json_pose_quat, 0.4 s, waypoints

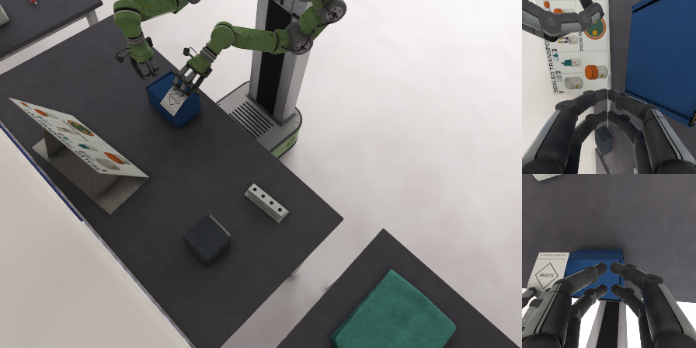R 585 -57 196, 0 15 -99, 2 -99 -15, 4, tips 19 -10 146, 18 10 147, -18 10 147, -18 -10 147. L 538 73 186, 85 2 -53, -53 -1 -85, 0, tips 18 3 146, 18 -8 146, -18 -7 146, -18 4 145. Base. Camera 1060 875 1372, -38 -27 -89, -71 70 9
{"right": {"position": [0.585, -0.057, 0.196], "rotation": [0.074, -0.997, -0.008, 0.001], "gripper": 0.004, "thumb": [0.019, -0.010, 0.146], "index": [0.018, 0.010, 0.147], "middle": [-0.018, 0.010, 0.147], "ring": [-0.018, -0.010, 0.147]}, "left": {"position": [0.538, 0.073, 0.186], "rotation": [0.346, -0.626, 0.612, -0.338], "gripper": 0.000, "thumb": [0.018, 0.003, 0.146], "index": [0.018, -0.008, 0.146], "middle": [-0.018, -0.007, 0.146], "ring": [-0.018, 0.004, 0.145]}, "base": [0.000, 0.000, 0.000]}

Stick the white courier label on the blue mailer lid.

{"right": {"position": [0.579, 0.004, 0.200], "rotation": [0.106, -0.994, -0.008, 0.003], "index": [0.018, 0.009, 0.146]}, "left": {"position": [0.509, 0.004, 0.162], "rotation": [0.398, -0.593, 0.581, -0.392], "thumb": [0.018, -0.009, 0.139], "index": [0.018, 0.010, 0.137], "middle": [-0.018, 0.012, 0.136], "ring": [-0.018, -0.012, 0.137]}}
